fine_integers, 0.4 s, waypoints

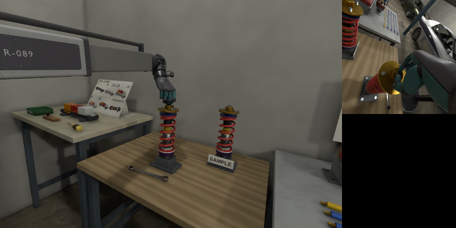R 781 -145 316, 0 0 -100, -61 -79 1, 0, tips 18 34 104, 18 62 105, 7 33 70, -8 29 64, -17 31 57. Camera 48 -447 454, 91 35 -22, 37 -93 5
78111,-14466,31610,29704,-10086,-31,0,1766,3408,10388,1833,6151,10473,704,3272,6993,-812,2880,6393,-1734,3126,5656

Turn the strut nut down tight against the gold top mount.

78129,-14400,31588,29863,-9616,-25,0,1766,3307,10388,1832,6254,10474,700,3246,7007,-810,2865,6319,-1638,3034,5811
